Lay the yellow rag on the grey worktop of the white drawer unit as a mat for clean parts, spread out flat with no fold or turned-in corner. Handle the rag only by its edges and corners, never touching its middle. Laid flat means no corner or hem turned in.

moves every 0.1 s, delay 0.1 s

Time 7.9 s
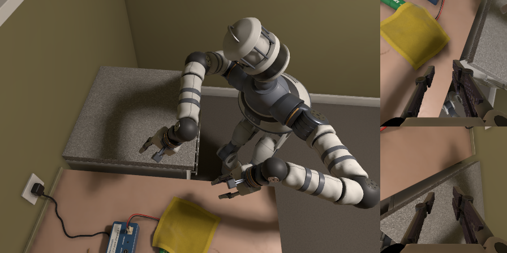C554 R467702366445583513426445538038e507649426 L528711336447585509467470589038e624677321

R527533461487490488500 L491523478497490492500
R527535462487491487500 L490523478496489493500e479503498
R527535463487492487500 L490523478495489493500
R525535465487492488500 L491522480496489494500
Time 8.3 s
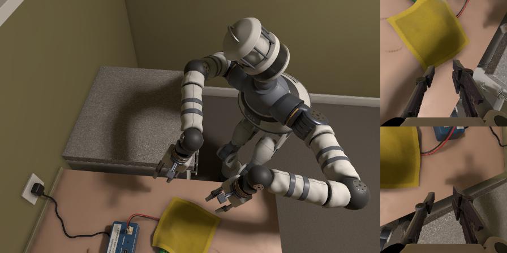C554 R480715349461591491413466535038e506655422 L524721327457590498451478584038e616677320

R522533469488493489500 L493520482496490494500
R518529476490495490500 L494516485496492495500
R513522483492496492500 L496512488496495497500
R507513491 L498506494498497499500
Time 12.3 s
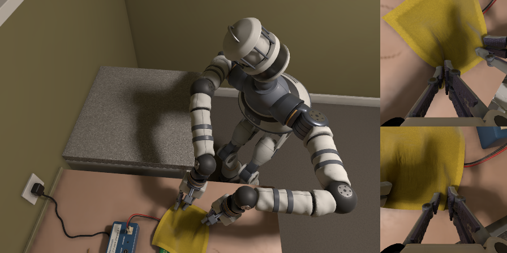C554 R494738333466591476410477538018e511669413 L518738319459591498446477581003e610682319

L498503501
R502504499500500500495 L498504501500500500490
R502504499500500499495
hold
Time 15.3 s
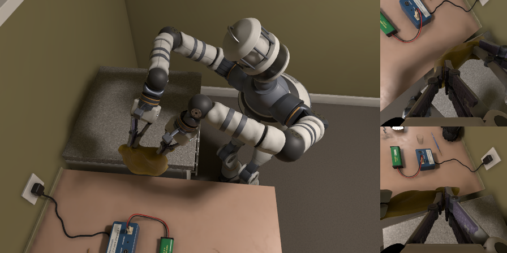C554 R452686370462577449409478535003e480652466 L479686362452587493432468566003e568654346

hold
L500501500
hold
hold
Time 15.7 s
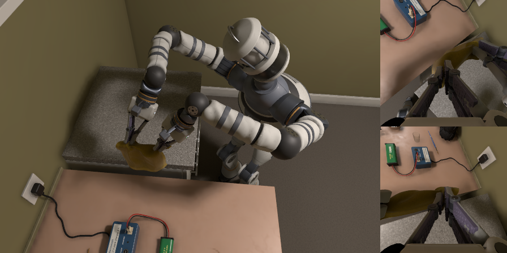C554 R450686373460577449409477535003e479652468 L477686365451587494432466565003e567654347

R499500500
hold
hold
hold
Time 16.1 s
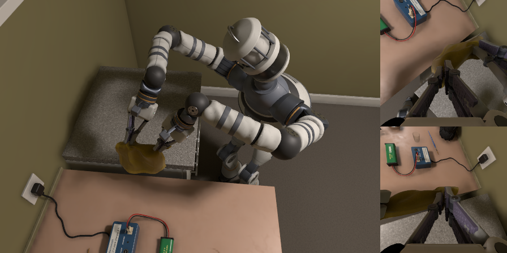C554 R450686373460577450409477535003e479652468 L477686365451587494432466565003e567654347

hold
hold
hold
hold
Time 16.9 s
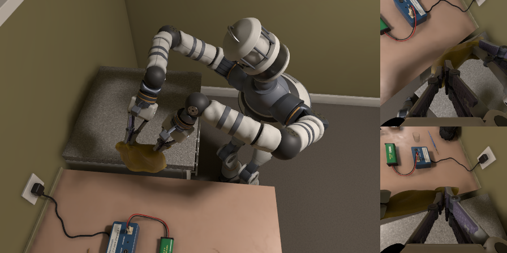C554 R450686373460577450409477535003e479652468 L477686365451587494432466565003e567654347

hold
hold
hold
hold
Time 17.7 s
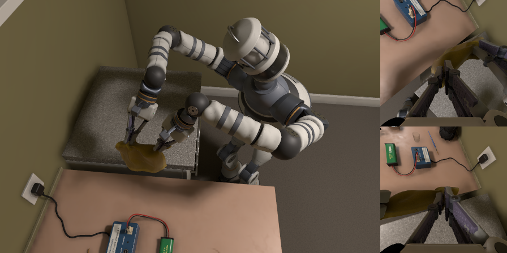C554 R450686373460577450409477535003e479652468 L477686365451587494432466565003e567654347

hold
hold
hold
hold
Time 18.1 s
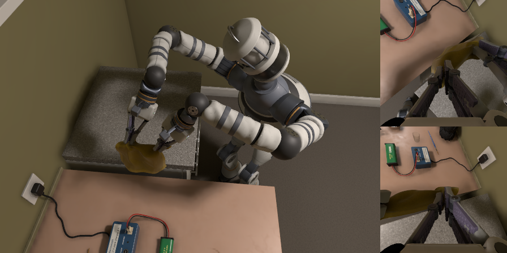C554 R450686373460577450409477535003e479652468 L477686365451587494432466565003e567654347

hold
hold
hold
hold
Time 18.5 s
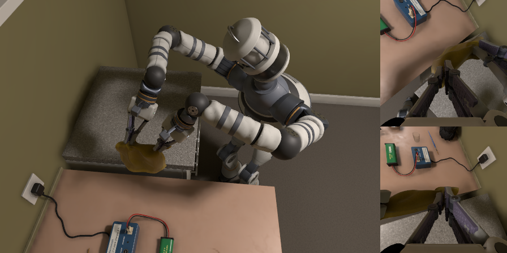C554 R450686373460577450409477535003e479652468 L477686365451587494432466565003e567654347

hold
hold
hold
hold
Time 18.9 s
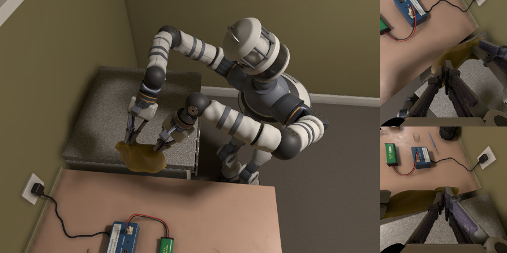C554 R450686373460577450409477535003e479652468 L477686365451587494432466565003e567654347

R502504509 L501504509501500500500
R504509520502500500500e494508518 L504508519
R506513531503500500500e492512527 L506513531
R508516537504501499500e493513532 L508516538502500500500
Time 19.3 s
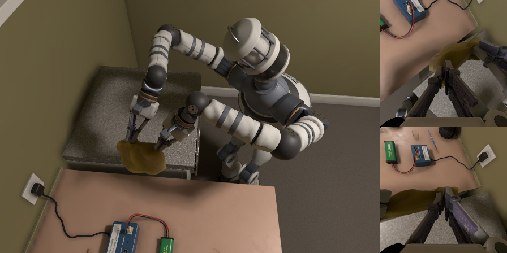C554 R451688377460577450410476535003e478653472 L478688368451587494432466565003e567654347

R509518542504501499500e493518535 L509518542
R508520542505500498500e495518533 L509519541502500500500
R507524541506500497500e498516531 L508523540503500500500
R508526539507501497500e500513527 L508526539
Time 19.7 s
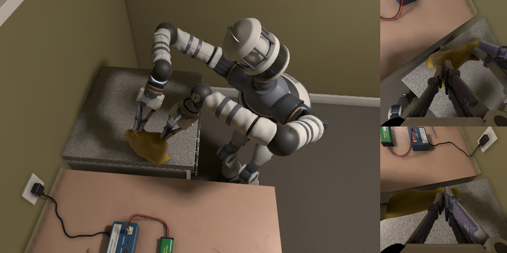C554 R454695393460579454410475535003e475660487 L481695385450587495432464564003e565653350

R508529537508501497500 L508529537503501500500
R507530535509501496500 L508528536503501501500
R507531535509501496500 L508530536504501500500e488507510
R507530535509501496500 L507529535503501500500e486509512
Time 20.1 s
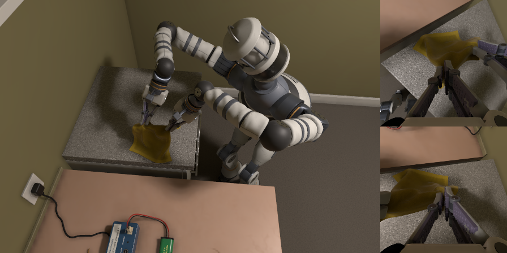C554 R457707409463585462409476534003e476666498 L484707401450586499433462563003e561653354

R506527533508501497500 L507526532503501500500e487508512
R506524530507501497500 L507522529503501501500e489506512
R506519525506500497500 L505518525e490505512
R505516522506500497500e502513510 L505516522502501500500
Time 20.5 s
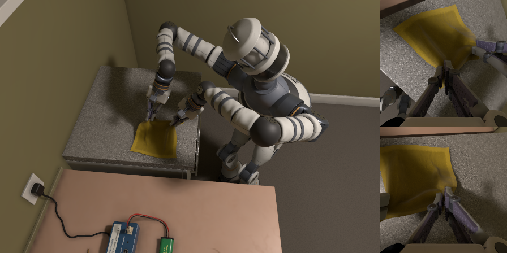C554 R460718423467590471408476533003e477672506 L487718415449586503434459562003e556656360

R503513518505501498500e501512508 L504512519
R503510515505501499500e501509507 L503510515502500500500
R502505509 L502505509
L501502503
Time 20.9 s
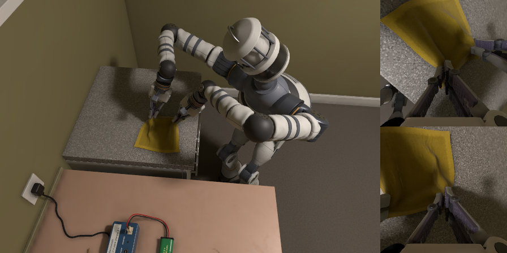C554 R461723431469593478408477532003e478677511 L488724423449586505434458562003e552658365

hold
L500500500
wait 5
R500500500500500500532 L500500500500500500533
R499499500 L501499500
R498499500 L502498500
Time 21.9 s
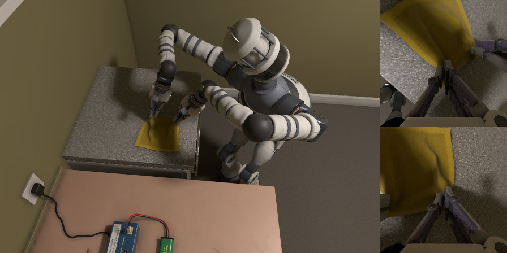C554 R461724431469593479408477532003e478677511 L489724424449586505434457562003e552659365

R497499501 L503496499
R496499501 L504495498
R496496501 L504494498
R498489500 L504488497
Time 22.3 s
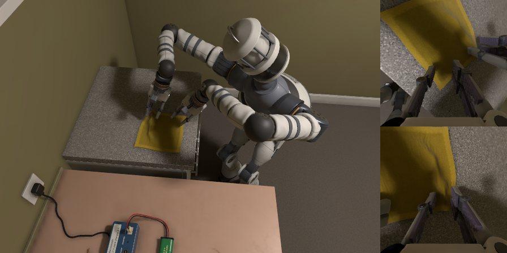C554 R460723432469593479408477532036e478677511 L490722423449586505434457562036e553658364

R500480498 L504480496
R501467496e498490492 L504468494
R502458495e497488489 L505459492
R502456494 L506456491
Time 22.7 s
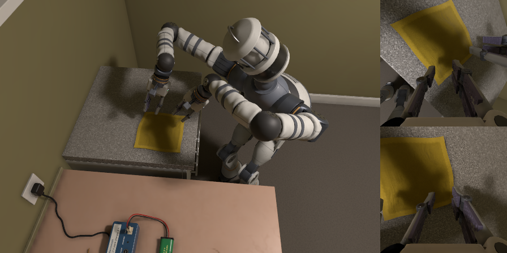C554 R460712431469593479408477532036e478674510 L492712421449586505434457562036e556653362

R502458494 L506459491e513488494
R501466496 L504467493e509492496
R501477497e499492492 L502478496
R500489499e498499494 L500489498
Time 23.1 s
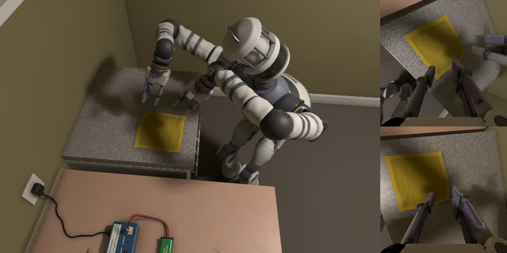C554 R461697429469593479408477532036e478667505 L494696418449586506434457562036e562648360

Re499501498 L500496499
R500500500
hold
hold
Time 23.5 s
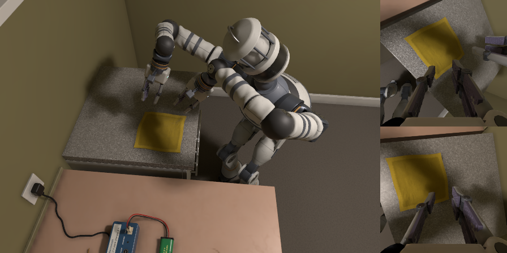C554 R461695429469593479408477532036e477667503 L494694418449586505434457562036e563647360

hold
hold
hold
hold
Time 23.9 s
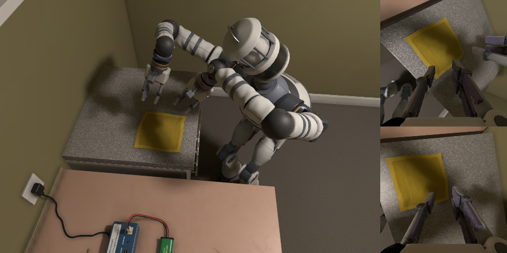C554 R461695429469593479408477532036e477667503 L494694418449586505434457562036e563647360

hold
hold
hold
hold
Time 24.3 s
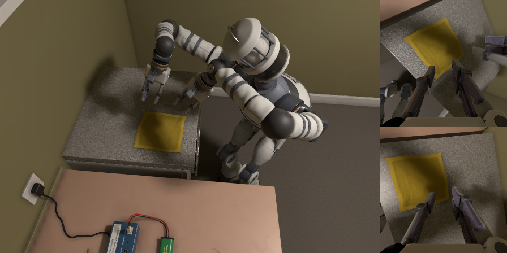C554 R461695429469593479408477532036e477667503 L494694418449586505434457562036e563647360

done
